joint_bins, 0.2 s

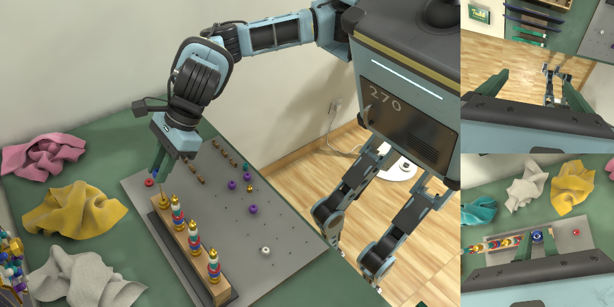R joints 106 29 -66 87 54 -89 -130, 669 -170 193, 51 0 -86, 0 -100 0, 22. L joints 23 128 29 119 134 -89 40, 356 325 352, 0 0 -100, 0 -100 0, 110. Torso joints 400. Base. Camera 821 311 743, -40 -57 -72, -82 57 0

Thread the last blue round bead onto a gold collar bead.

121 128 125 127 123 135 129 28 128 128 128 128 128 128 128 255 128 128 128 128
